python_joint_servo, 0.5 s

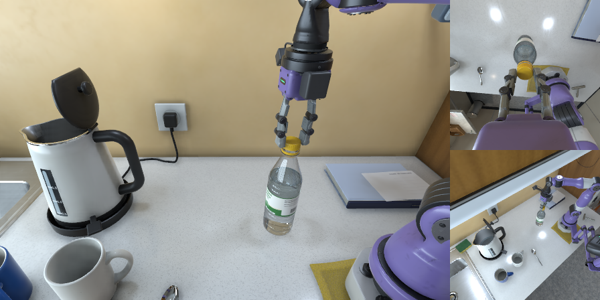R joints 0 -12 108 -1 83 -145, 229 3 225, 0 0 -100, -56 -83 0, 30. Camera 63 337 427, 59 -60 -54, -71 -70 0
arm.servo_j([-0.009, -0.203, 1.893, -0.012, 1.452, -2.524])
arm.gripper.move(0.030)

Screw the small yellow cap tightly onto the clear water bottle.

arm.servo_j([-0.012, -0.203, 1.916, -0.002, 1.428, -2.239])
arm.gripper.move(0.021)
